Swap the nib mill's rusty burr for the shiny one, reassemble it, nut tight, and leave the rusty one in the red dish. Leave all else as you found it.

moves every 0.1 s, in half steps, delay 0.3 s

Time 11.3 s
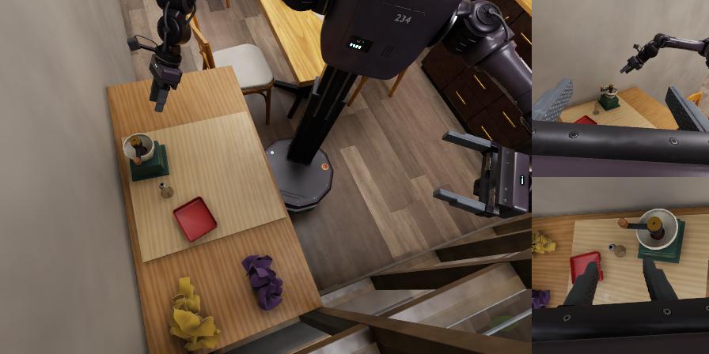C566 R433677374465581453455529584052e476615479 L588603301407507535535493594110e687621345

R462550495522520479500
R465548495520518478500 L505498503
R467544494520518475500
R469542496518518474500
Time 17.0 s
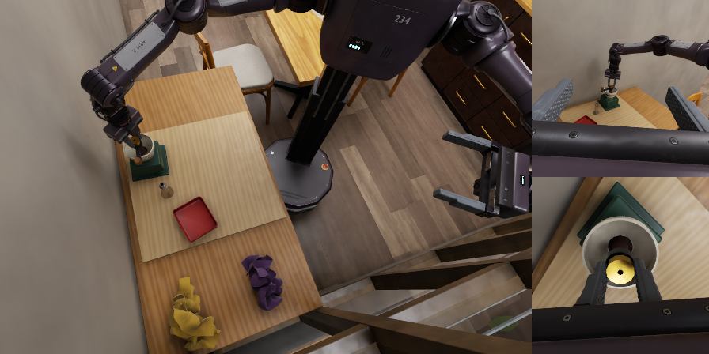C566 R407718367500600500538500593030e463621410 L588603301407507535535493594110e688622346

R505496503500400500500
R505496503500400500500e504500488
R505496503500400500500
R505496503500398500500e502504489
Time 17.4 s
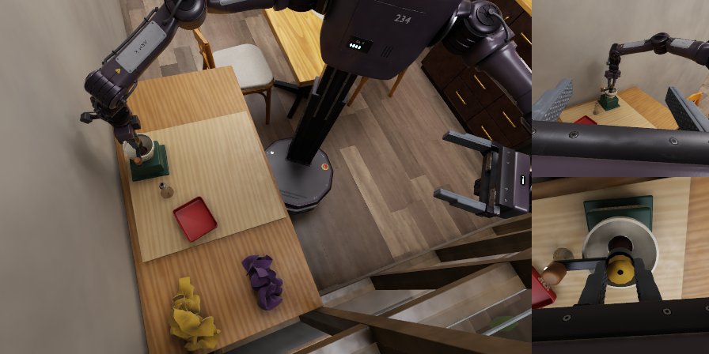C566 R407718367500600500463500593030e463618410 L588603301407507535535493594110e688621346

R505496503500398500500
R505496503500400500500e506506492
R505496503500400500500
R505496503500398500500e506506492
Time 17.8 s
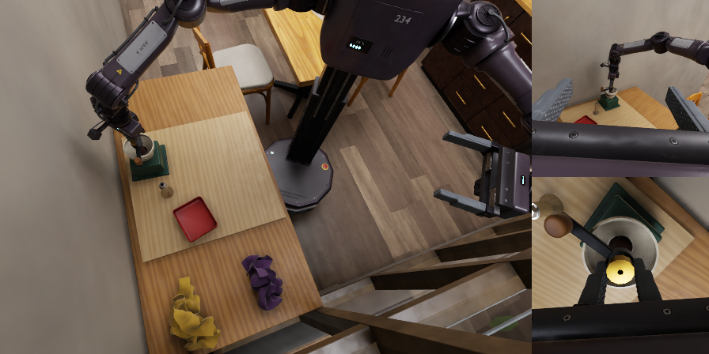C566 R407718367500600500409500540030e463617410 L588603301407507535535493594110e688621346

R505496503500398500500
R505496503500406500511
R505496503500442500500
R505496503500480500500
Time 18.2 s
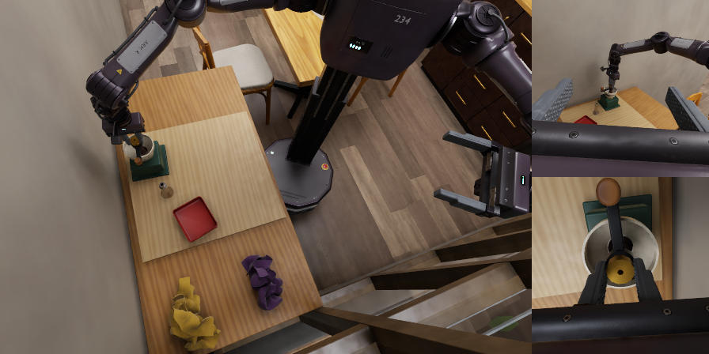C566 R408718367500600500406500466030e463617410 L588603301407507535535493594110e688622346

hold
hold
hold
hold
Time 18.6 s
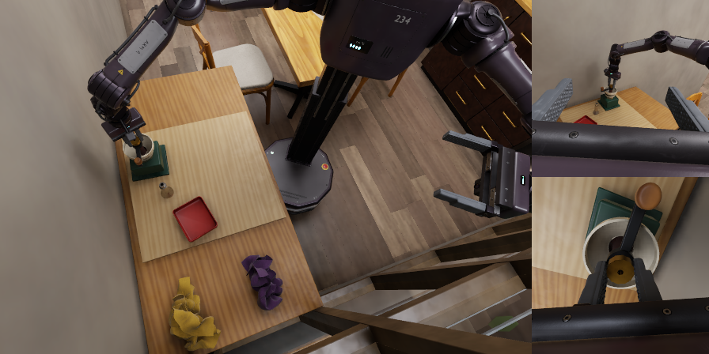C566 R408718367500600500424500435033e463615410 L588603301407507535535493594110e688622346

hold
R503498502500546500500
R503498502500592500500
R503498502500606500500
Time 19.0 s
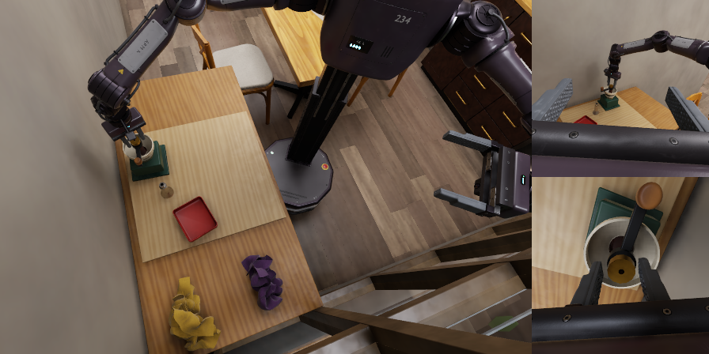C566 R408718367500600500424500435041e463615410 L588603301407507535535493594110e688622346

R502498504500606500500
R505498503500608500500
R505498503499608502500
R503496502499606502500
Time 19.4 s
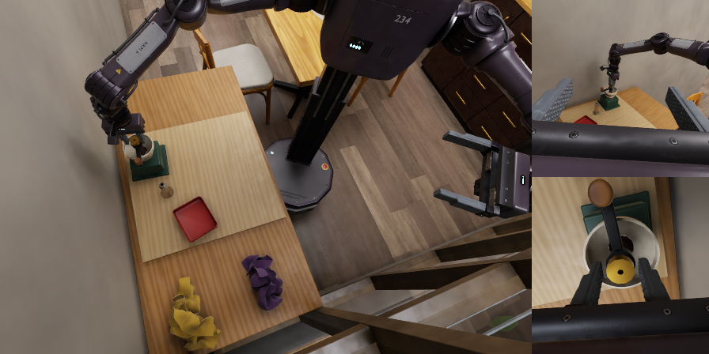C566 R408718367500600500400500494041e463618410 L588603301407507535535493594110e688622346

R505496503500608500500
R506498502500608500500
R503498502500608500500
R503496502500608500500
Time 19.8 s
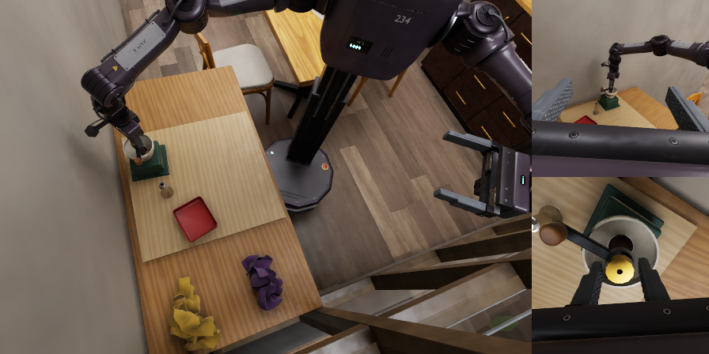C566 R407718367500600500428500569041e463621411 L588603301407507535535493594110e688622346

R505498503500606500500
R507498505500606500500
R505496503500608500500
R506496502500608500500
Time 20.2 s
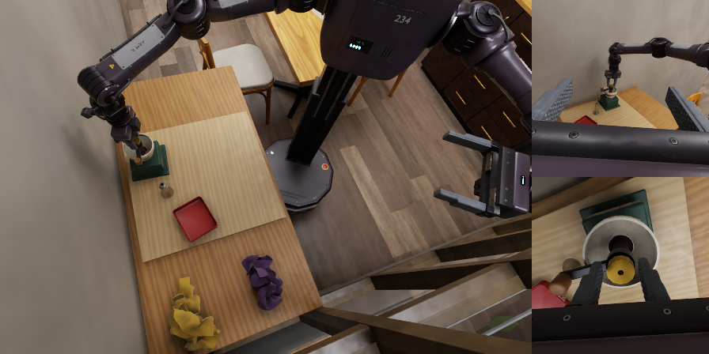C566 R407718367500600500502500600041e464624409 L588603301407507535535493594110e688622346

R506498502500606500500
R507498505500606500500
R507496505500608500500
R505496503500608500500
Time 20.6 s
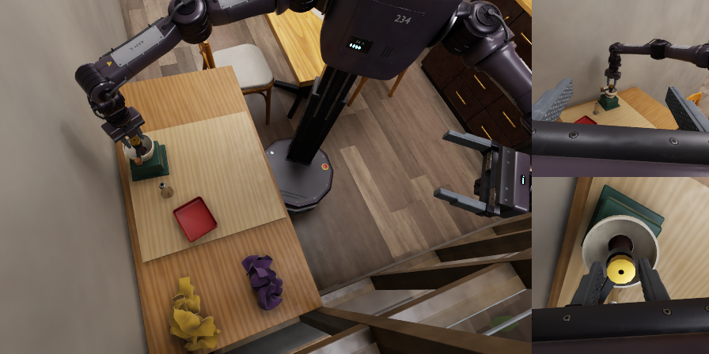C566 R407718367500600500574500567041e464626409 L588603301407507535535493594110e688622346

R506498502500608500500
R508498503500608500500
R507496505500608500500
R505496503500608500500
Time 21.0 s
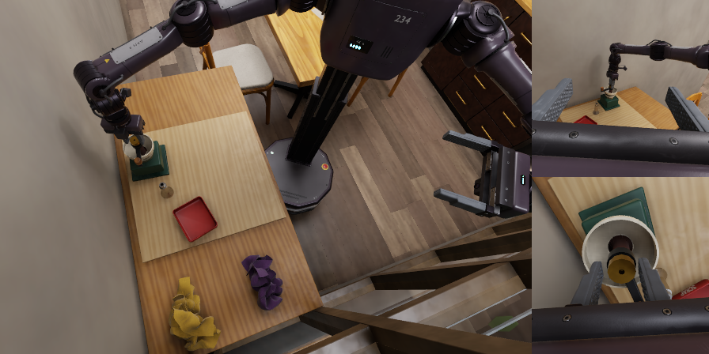C566 R407718367500600500600500491041e465628408 L588603301407507535535493594110e688622346

R507496505500608500500
R508496503500606500500
R505496503500606500500
R508498503500608500500
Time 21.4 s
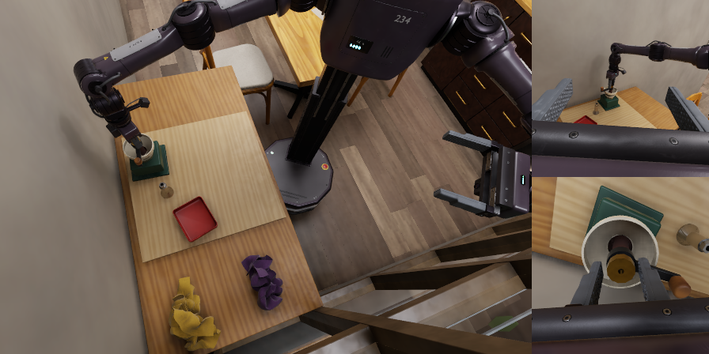C566 R407719367500600500561500421041e466629407 L588603301407507535535493594110e688622346

R508496503499600502500
R505496503499562502500
R504496505500522500500
hold
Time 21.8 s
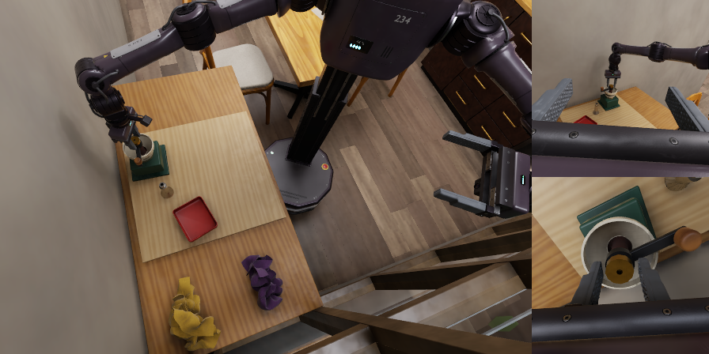C566 R408719367500600500484500401041e466630407 L588603301407507535535493594110e688622346

R506496502500500500460
R508498503
hold
hold
